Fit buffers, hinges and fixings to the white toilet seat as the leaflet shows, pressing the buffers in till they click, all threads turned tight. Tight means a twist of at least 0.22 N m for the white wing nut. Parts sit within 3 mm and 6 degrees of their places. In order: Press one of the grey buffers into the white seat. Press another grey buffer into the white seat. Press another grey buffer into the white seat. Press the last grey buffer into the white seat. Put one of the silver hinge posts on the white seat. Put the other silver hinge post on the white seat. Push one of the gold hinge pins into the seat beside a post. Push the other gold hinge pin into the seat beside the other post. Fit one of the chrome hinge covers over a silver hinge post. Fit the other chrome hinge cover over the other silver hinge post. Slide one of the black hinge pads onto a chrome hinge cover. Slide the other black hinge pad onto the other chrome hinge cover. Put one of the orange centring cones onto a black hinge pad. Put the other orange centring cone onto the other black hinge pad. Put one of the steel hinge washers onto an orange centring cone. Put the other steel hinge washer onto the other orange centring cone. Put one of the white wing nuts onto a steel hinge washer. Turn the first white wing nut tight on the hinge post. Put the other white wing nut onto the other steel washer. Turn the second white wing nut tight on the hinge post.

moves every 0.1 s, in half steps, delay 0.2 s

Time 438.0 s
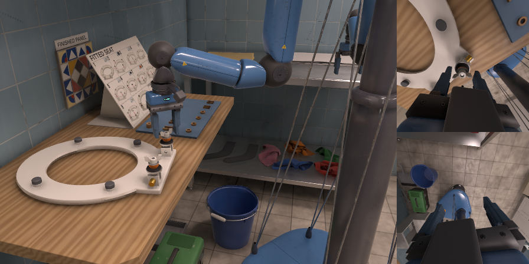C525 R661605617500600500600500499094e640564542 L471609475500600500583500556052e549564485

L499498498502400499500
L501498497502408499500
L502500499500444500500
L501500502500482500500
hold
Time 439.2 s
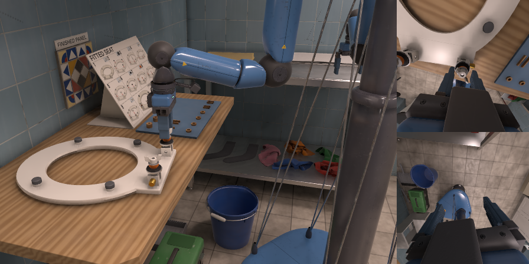C525 R661605617500600500600500499094e640564542 L471609475500600500514500599018e549564485

hold
L500500500500506500500
L500500500500536500500
L500500500500568500500
L500500500500580500500
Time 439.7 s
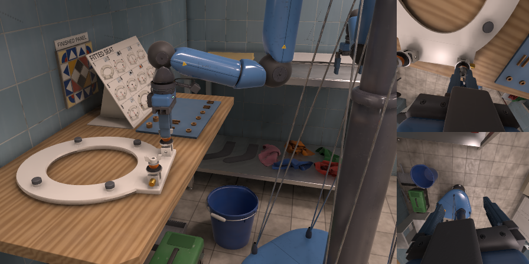C525 R661605616500600500600500499094e640564542 L471609475500600500519500598016e549564485

L500500500500582500500
L500500500500584500500
L501500502500584500500
L501500502500584500500
L501500502500582500500
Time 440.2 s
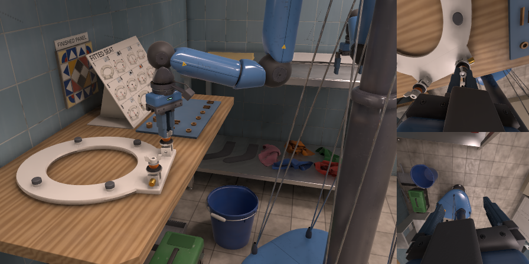C525 R661605616500600500600500499094e640564542 L471609475500600500582500557016e549564485

L503500501500568500500
L503500501500548500500
L503500503500528500500
hold
hold
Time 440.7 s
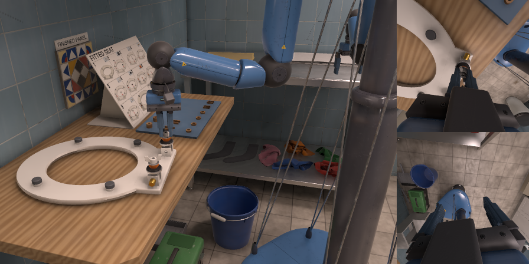C525 R661605616500600500600500499094e640564542 L471609475500600500600500502016e549564485

hold
L501500502500502500536
hold
hold
hold
L501498502
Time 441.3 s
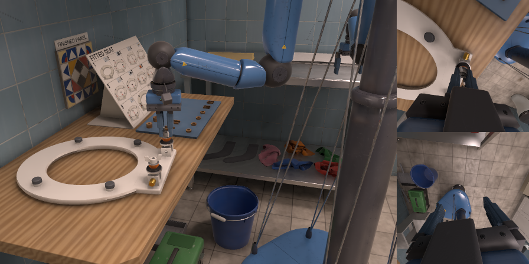C525 R661605616500600500600500499094e640564542 L471609475500600500600500500024e549564485

hold
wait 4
L500500500500500500460
L500500500500500500460
L500500500500500500460
hold
